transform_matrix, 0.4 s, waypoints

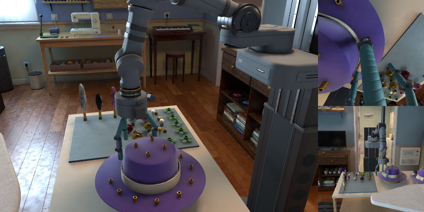R 571 70 840, 0 -1 -100, 97 -25 0, 120. Camera 652 831 1336, -20 -89 -41, -98 22 0
matrix: 0.245 0.969 -0.005 0.571 0.969 -0.245 -0.010 0.070 -0.011 -0.002 -1.000 0.840; gripper: 0.120

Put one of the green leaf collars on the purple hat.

matrix: 0.263 0.965 -0.005 0.563 0.965 -0.263 -0.010 0.065 -0.011 -0.002 -1.000 0.878
